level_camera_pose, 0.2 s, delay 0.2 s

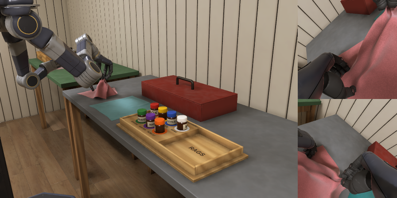R -260 354 1489, -4 100 7, 77 -1 64, 0, tips 16 37 125, 21 50 126, 4 50 125, -13 47 122, -27 49 109. L -333 459 1621, 4 100 -7, -96 1 -29, 36, tips 15 -21 125, 21 -73 125, 3 -72 125, -13 -73 122, -28 -75 109. Base. Camera 474, -1 32 95, 100 4 0
R435589622496600507577499564000t500500500i500500500m500500500r500500500l500500500 L417615655504600493404501471036t500500500i500500500m500500500r500500500l500500500 B500500500

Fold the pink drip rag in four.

Rt501519493i499490496m500495497r500501500 L417616655503600493404501471028t500495500i500503501m501504501r500506500l500505500
